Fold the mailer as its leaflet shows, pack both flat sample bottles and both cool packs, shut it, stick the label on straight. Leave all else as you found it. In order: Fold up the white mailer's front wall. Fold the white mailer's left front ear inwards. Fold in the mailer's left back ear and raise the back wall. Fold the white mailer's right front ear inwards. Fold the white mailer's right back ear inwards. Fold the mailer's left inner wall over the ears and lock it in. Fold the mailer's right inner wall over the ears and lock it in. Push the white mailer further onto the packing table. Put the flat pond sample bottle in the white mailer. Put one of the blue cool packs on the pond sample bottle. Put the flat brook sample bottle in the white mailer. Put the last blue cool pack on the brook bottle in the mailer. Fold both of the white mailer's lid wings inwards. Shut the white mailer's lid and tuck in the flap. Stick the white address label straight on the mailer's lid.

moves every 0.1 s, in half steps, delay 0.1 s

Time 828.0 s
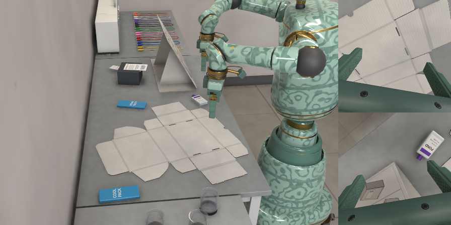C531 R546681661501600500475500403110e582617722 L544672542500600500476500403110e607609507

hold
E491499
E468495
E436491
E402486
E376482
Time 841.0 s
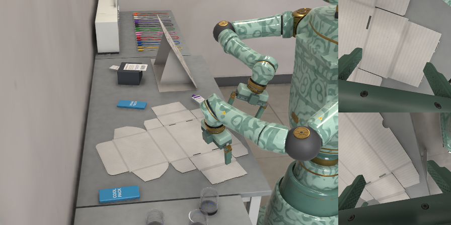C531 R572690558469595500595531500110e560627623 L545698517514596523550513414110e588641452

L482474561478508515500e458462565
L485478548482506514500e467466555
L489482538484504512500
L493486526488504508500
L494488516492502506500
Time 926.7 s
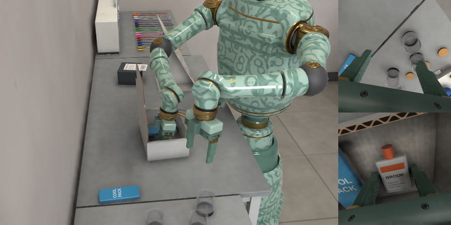C531 R496714545483598497519500402057e495642616 L526670473493600495560500420080e602613486

R519388508
R515394518501498498524
R504412543502488496500
R490430572502478496500
R482444592503472495500
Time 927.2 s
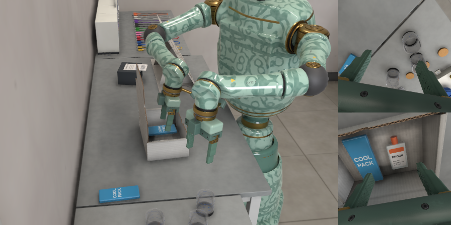C531 R499690549484599496523500403081e487629620 L526670473493600495560500420080e602613486

R480450599506470494500
R479454600506470494500e469482599
R480454599504470493500
R479454600504470493500
R481458594505470496500
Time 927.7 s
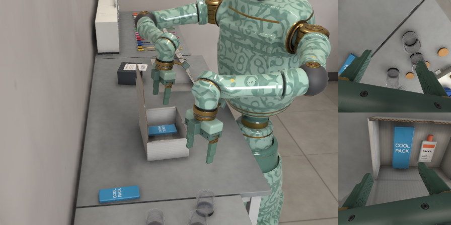C531 R494676574490599494548500412081e477622646 L526670473493600495560500420080e602613486

R488472560504482497500
R497490523
hold
hold
B500501499
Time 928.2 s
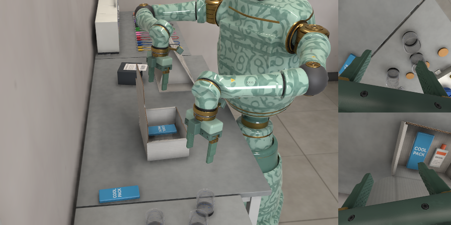C531 R491671587493600495559500419081e476619659 L526670473493600495560500420080e602613486

B501506492
R502498501500498500500 B503515479
B506525463
B509535450
B511543439
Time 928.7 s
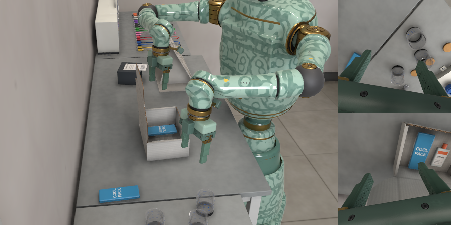C531 R492671589493600495555500416081e481619661 L520670473493600495555500417080e596613481

B513548432
L501500498 B514550428
B514550428
B513547431
B511543438
